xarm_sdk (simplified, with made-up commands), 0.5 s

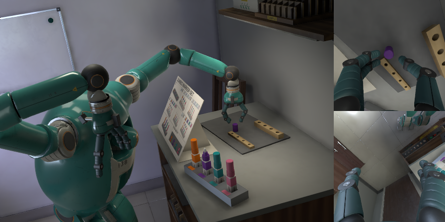R 307 -314 346, 0 0 -100, 0 100 0, 126, tips 0 -75 146, 12 74 147, -12 74 147. L 437 551 72, -1 0 -100, 99 10 -1, 40, tips 0 29 145, 12 -28 147, -12 -28 147. Base. Camera 861 -1082 832, -40 84 -37, 92 37 -14
right.set_servo_cartesian([306.8, -314.4, 346.1, 179.9, 0.2, -180.0])
right.set_gripper_position(850)
right.move_thumb(0.0, -74.9, 145.6)
right.move_index(11.5, 73.6, 146.7)
right.move_middle(-11.5, 73.6, 146.7)
left.set_servo_cartesian([436.9, 550.6, 71.6, -179.5, 0.0, 95.7])
left.set_gripper_position(269)
left.move_thumb(0.0, 29.2, 145.3)
left.move_index(11.5, -27.8, 146.6)
left.move_middle(-11.5, -27.8, 146.6)
base.move(0.0, 0.0, 0.0)

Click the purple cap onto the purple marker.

right.set_servo_cartesian([306.8, -314.5, 346.0, 179.9, 0.1, -180.0])
left.set_servo_cartesian([436.9, 550.3, 42.0, -179.5, 0.0, 95.7])
left.set_gripper_position(184)
left.move_thumb(0.0, 25.4, 145.4)
left.move_index(11.5, -24.5, 146.2)
left.move_middle(-11.5, -24.5, 146.1)
base.move(0.0, 0.1, 0.0)
